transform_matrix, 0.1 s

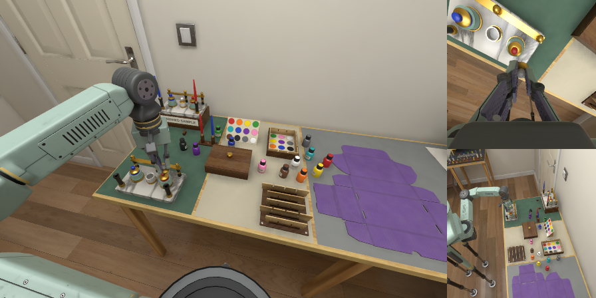R 627 133 143, -1 -1 -100, 18 -98 0, 11. Base. Camera 239 -9 547, 73 -8 -68, -11 -99 0
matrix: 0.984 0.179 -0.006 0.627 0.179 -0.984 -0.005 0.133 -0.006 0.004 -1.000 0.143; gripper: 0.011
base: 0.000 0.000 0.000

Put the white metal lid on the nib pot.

matrix: 0.984 0.180 0.001 0.655 0.180 -0.984 0.002 0.179 0.002 -0.002 -1.000 0.129; gripper: 0.000
